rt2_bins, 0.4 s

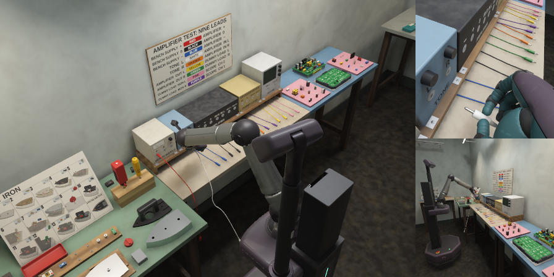R 632 -9 905, 40 6 -91, 0 -100 -7, 0, tips 18 35 106, 19 55 108, 7 44 66, -10 42 59, -21 41 53. Base. Camera -466 764 2113, 59 -47 -65, -66 -75 -6

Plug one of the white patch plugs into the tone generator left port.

0 153 126 128 128 158 130 253 128 128 128 128 127 128 128 128 127 128 128 127 128 128 127 128 128 128
